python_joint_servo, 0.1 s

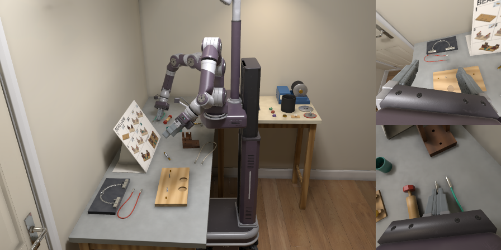R joints 40 62 24 71 52 48 30, 453 -346 18, 25 56 -79, 91 -42 0, 3. L joints 79 -1 30 113 73 47 21, 282 505 322, 74 12 -67, -21 -90 -39, 94. Torso joints 778. Base. Camera 122 1893 1021, 5 -90 -43, -100 -3 -4
right.servo_j([0.697, 1.087, 0.413, 1.244, 0.908, 0.843, 0.530])
right.gripper.move(0.003)
left.servo_j([1.378, -0.025, 0.524, 1.978, 1.279, 0.822, 0.365])
left.gripper.move(0.094)
torso.move(0.778)
base.move(0.000, 0.000, 0.000)

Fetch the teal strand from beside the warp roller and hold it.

right.servo_j([0.699, 1.070, 0.417, 1.256, 0.911, 0.844, 0.526])
right.gripper.move(0.000)
base.move(0.000, 0.000, 0.001)
